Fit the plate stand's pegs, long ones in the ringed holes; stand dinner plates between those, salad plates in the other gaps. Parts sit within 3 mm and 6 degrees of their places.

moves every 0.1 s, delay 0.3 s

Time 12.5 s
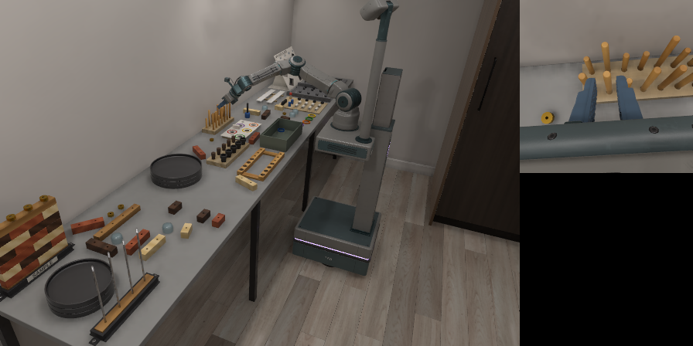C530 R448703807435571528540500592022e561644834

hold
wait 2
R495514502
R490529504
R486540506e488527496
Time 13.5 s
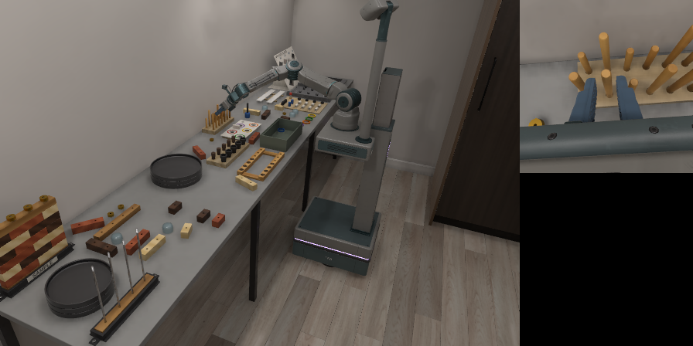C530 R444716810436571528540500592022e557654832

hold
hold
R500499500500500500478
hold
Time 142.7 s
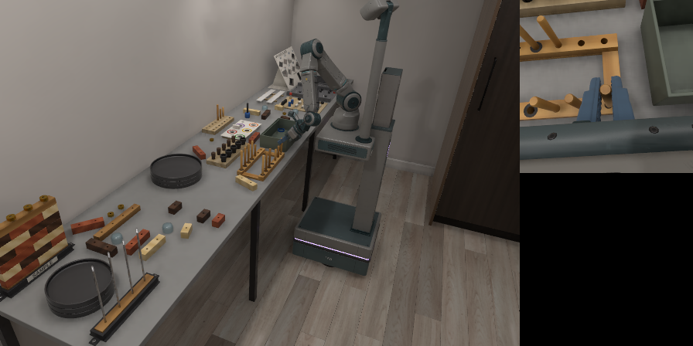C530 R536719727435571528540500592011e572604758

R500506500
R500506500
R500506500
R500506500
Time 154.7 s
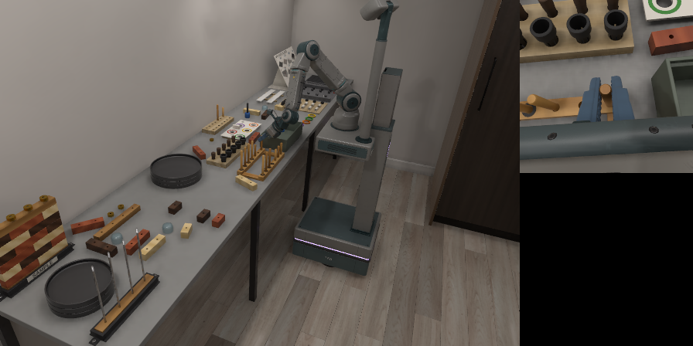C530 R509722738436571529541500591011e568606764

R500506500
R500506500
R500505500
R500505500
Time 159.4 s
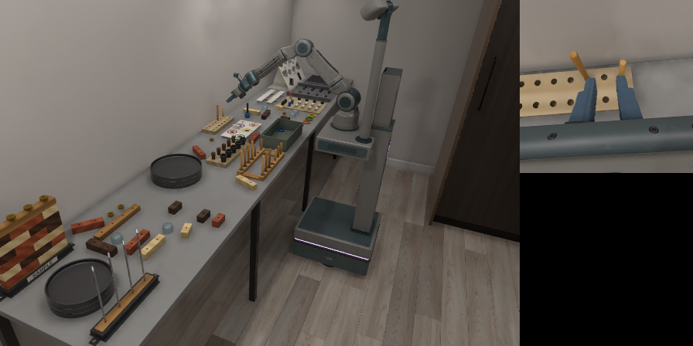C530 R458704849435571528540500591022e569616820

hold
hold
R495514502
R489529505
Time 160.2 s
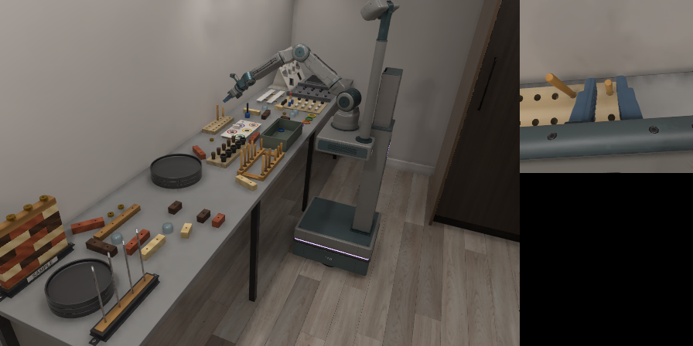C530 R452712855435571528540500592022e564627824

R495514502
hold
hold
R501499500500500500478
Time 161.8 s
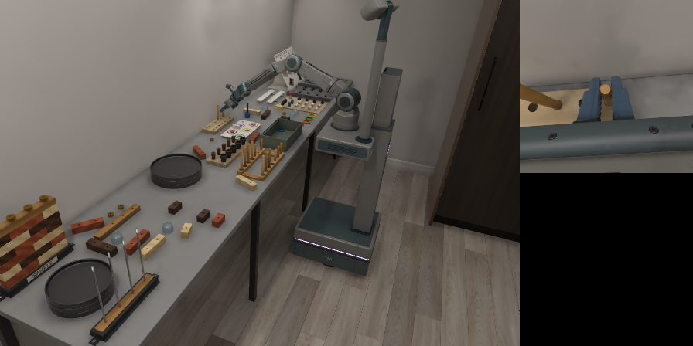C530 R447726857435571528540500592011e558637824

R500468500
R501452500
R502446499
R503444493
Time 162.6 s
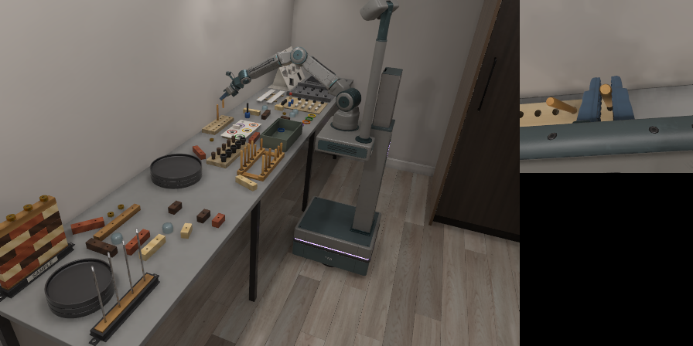C530 R448700856435571529540500591011e568623826

R524495448
R525500448
R526501448e512476465
R526500448
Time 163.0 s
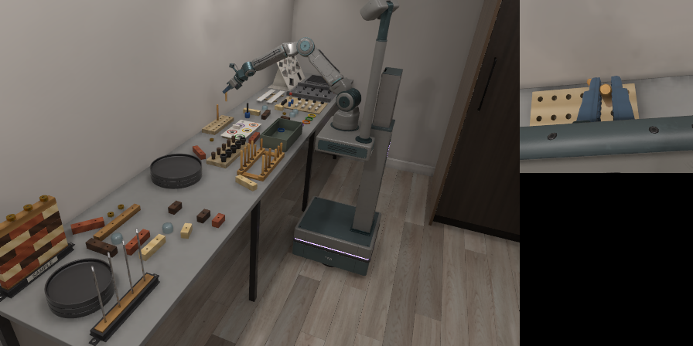C530 R456689838435570528540500592011e574607813

R525500449
R525500448
R526501448
R526501448
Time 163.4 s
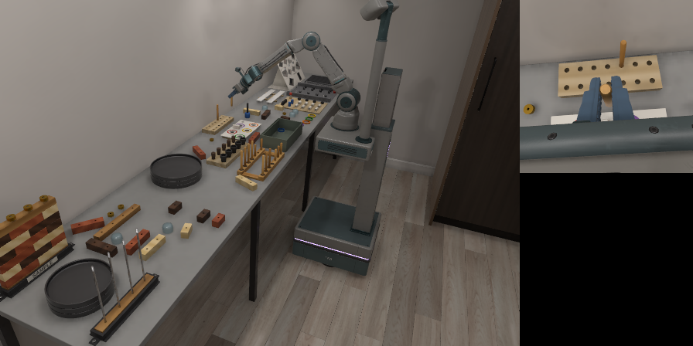C530 R466689816435571528540500592011e578598798

R525500448500500500500
R525500448
R525500448
R525501448
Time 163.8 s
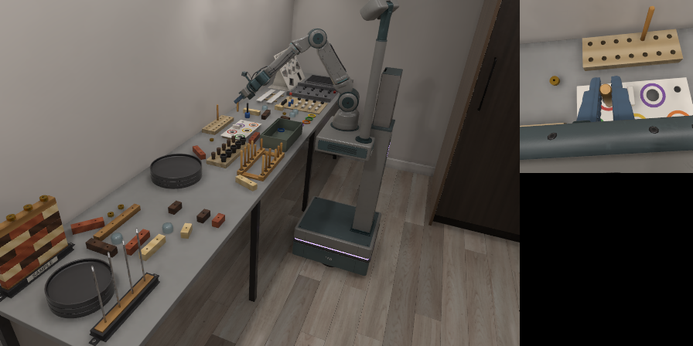C530 R476689793435571528540500592011e583593787

R525500448
R526500449
R526500449
R525501448
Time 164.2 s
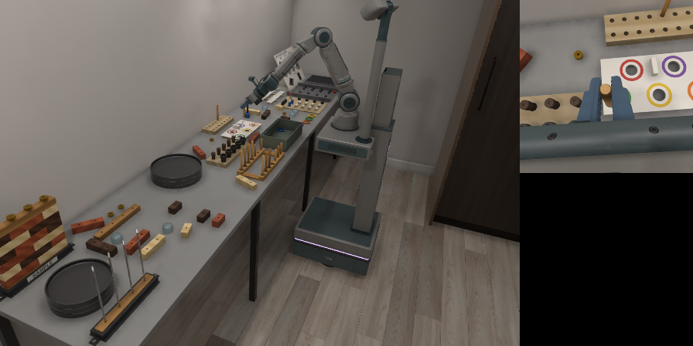C530 R486689771435571528540500592011e587590779

R525502448
R524508450
R523517453
R517532463e478517480
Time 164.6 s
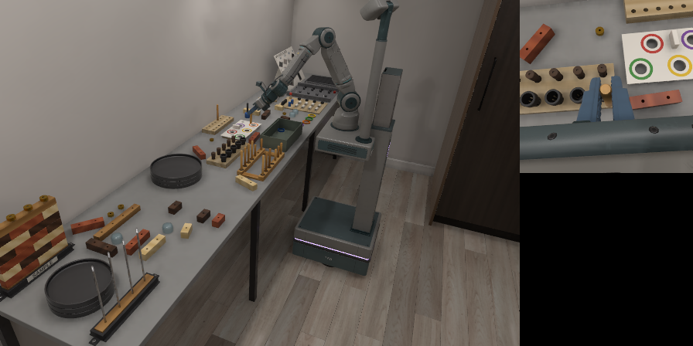C530 R496689749435571528540500591011e588590771

R511544475
R505548489
R502545496
R501537500
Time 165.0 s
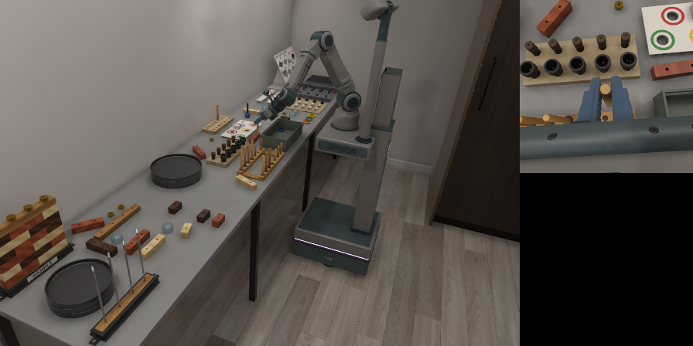C530 R504699731435571529541500591011e579597762

R500528501
R500515500
R501505500
hold
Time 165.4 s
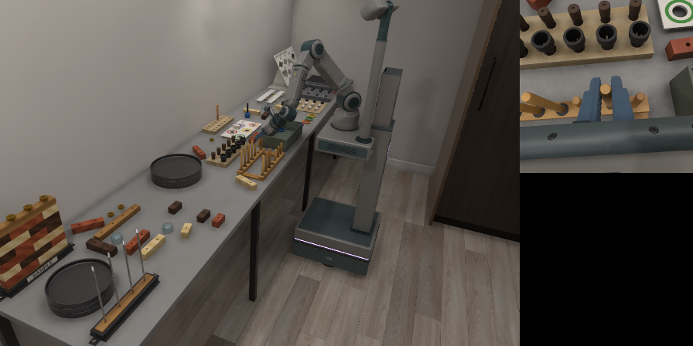C530 R505717729435571529541500591011e571605757

hold
R499500500
R499502500
R499504500
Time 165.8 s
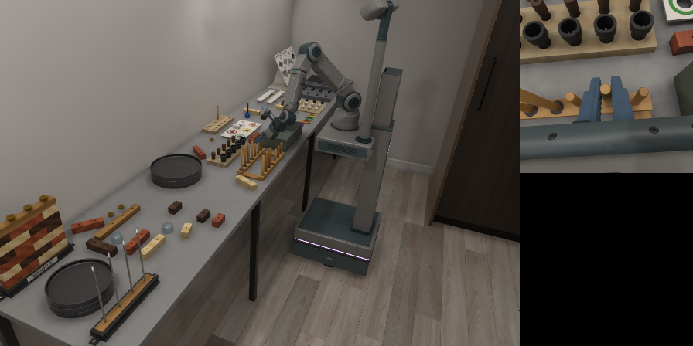C530 R505719729435571528540500591011e570606756

R500505500
R500505501
R501506501
R500506500
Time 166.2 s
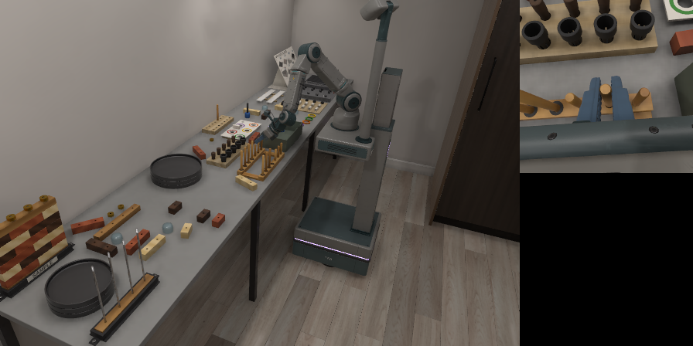C530 R505720729435571528540500592011e569607756

R500506500
R500505500
R500506501
R500506500
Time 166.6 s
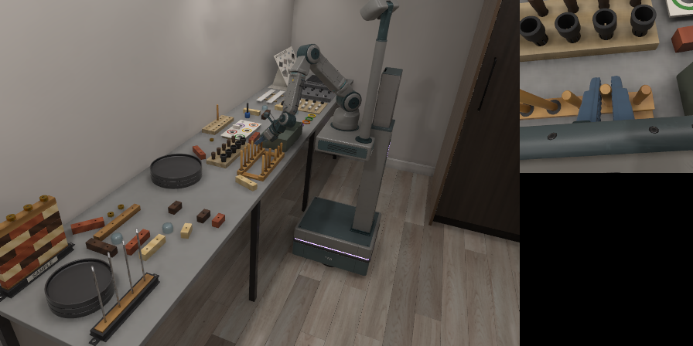C530 R505723729435571529540500591011e568609755

R500506500
R500505500
R500504500
R500503500
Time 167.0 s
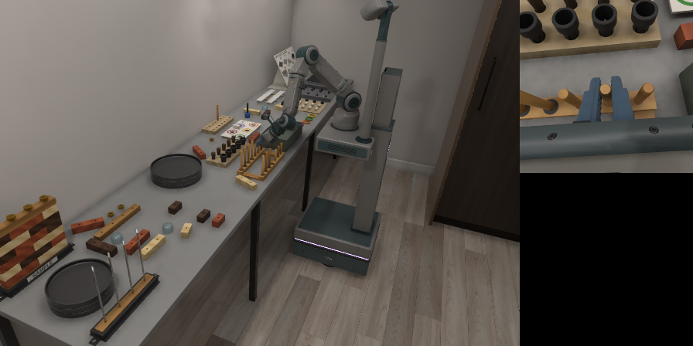C530 R505725729435571529540500591011e566610755

R500500500
hold
hold
hold
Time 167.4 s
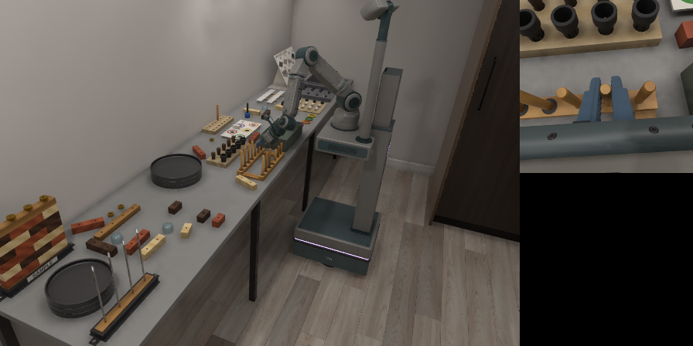C530 R505726729435571529540500591011e566611754

hold
hold
R500500500500500500511
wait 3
R501498500
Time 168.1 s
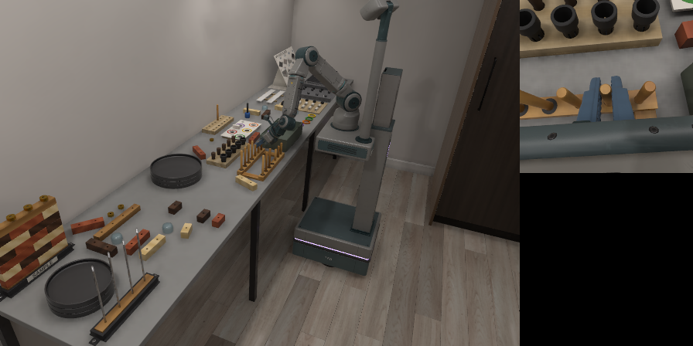C530 R505726729435571529540500591022e566611754

R505487499
R509473497
R513460496
R513454498
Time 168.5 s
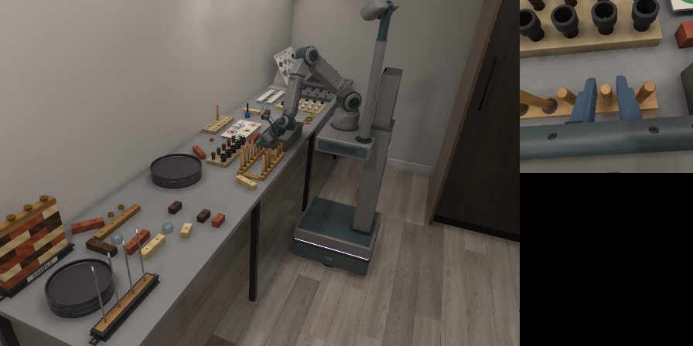C530 R505724729435571529540500592022e567609755

R505458511
R493466526
R481481538
R474494544
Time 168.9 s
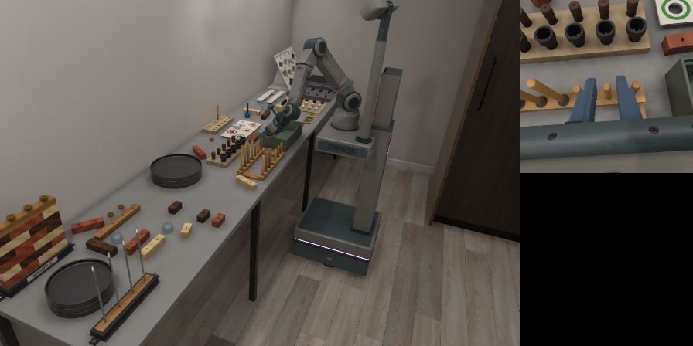C530 R510707729435571528540500592022e579598759

R471501546
R471501546
R472500546
R472501546
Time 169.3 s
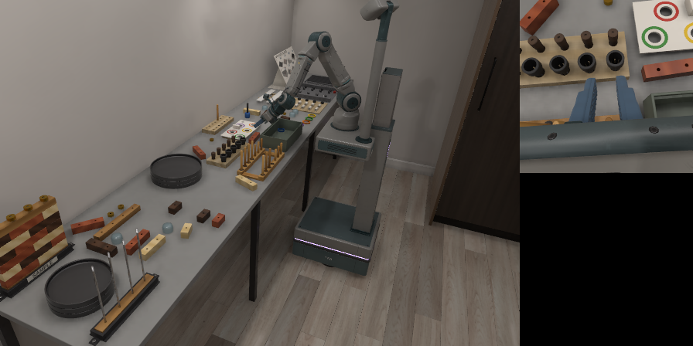C530 R501702746435571528540500592022e582594769

R472501546
R471501546
R472500546
R472501546
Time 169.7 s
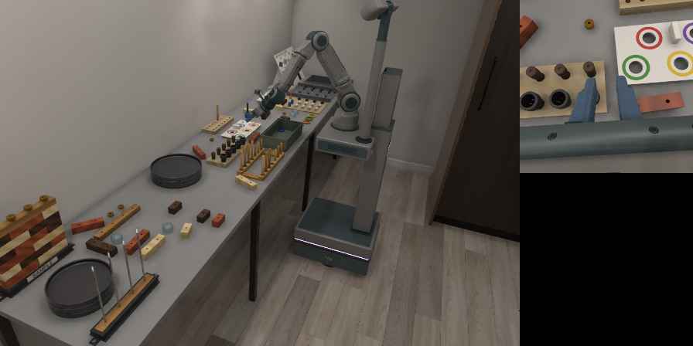C530 R489702766436571528540500591022e579595776

R472500546
R471500545
R471501546
R472501546
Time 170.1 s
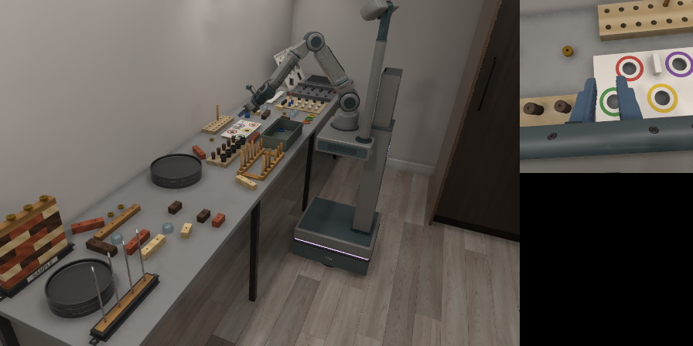C530 R478703786435571528540500592022e576598784

R472500546
R472500545e487516522
R472501546e487518525
R472501546e487520528
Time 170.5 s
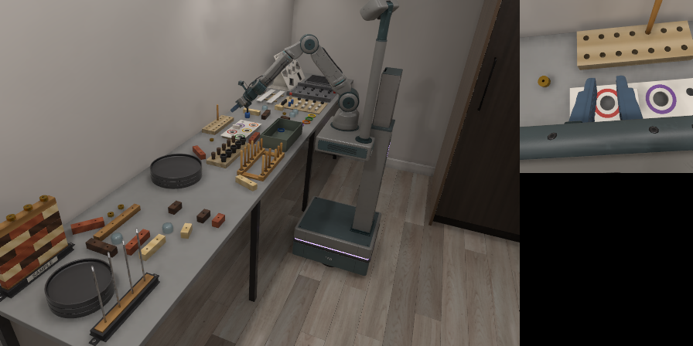C530 R466703806435571528540500592022e570603792

R472500545
R473500542
R478500535
R484500526
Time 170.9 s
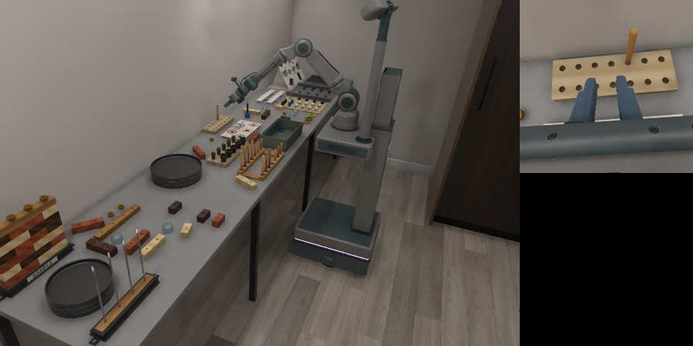C530 R455704825435571528540500591022e565612804

R491499513
R497499504
R500499500
hold
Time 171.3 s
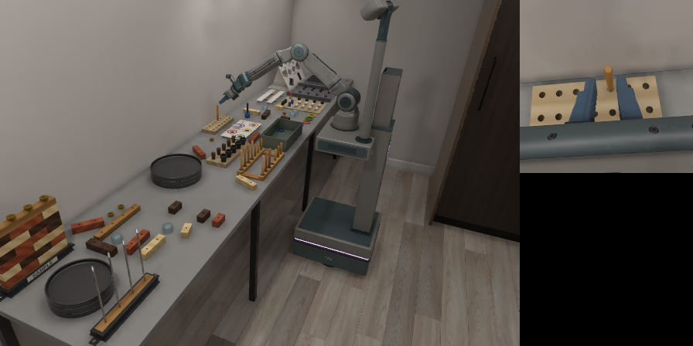C530 R448704837435571528540500592022e563619814

R499502500
R496510501
R493519503
R489529505
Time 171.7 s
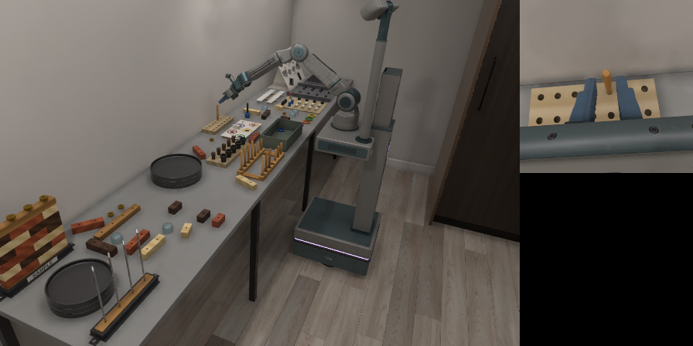C530 R448704837435570529540500592022e563619814

R487534505
R488533504
R490528504500499500500
R492522504
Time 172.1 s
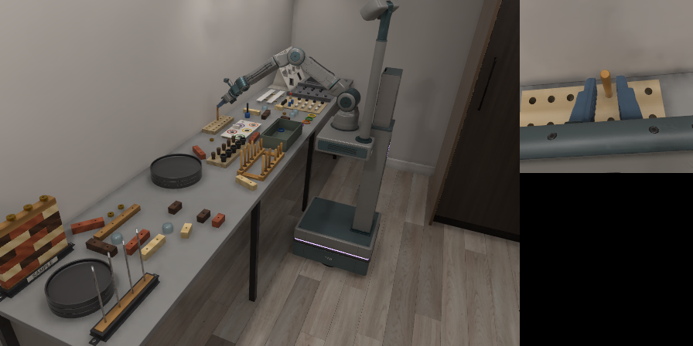C530 R444715839435571528540500592022e557628814

R493517503500500500500
R496510501
hold
hold
